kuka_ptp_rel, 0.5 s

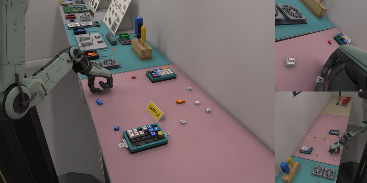R joints -82 -29 123 -26 -63 42, 184 282 4, 3 2 -100, 71 71 4, 9, tips 22 36 128, 24 76 130, 8 52 90, -13 48 79. Torso joints 764. Base. Camera 487 -620 603, -12 83 -54, 99 14 0

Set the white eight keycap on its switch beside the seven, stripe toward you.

PTP_REL {A1 -0.03, A2 -0.07, A3 0.04, A4 -0.02, A5 0.02, A6 0.05}
GRIP(0.6)
SET_thumb({thumb_x 0.1, thumb_y 5.1, thumb_z 0.0})
SET_index({index_x 1.5, index_y -7.2, index_z 0.6})
